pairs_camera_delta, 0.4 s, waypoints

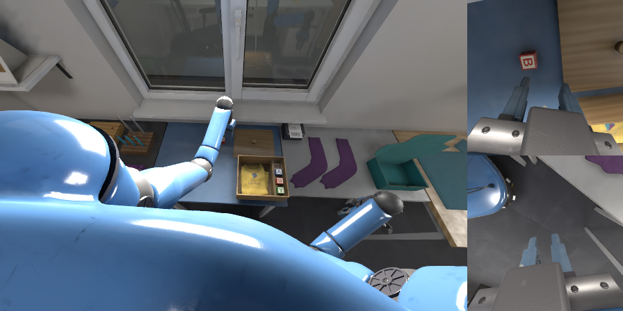R 509 266 713, 0 48 88, 75 -58 32, 22. L -40 -120 900, 0 48 87, 93 33 -18, 48. Base. Camera 846, 0 -48 -88

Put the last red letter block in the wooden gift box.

R: position x=+0 y=+0 z=+0 | L: position x=-30 y=-3 z=+43 rotation rx=-0.1 ry=-7.6 rz=-13.1 | base forward=+0 left=+0 turn_left=+0.0
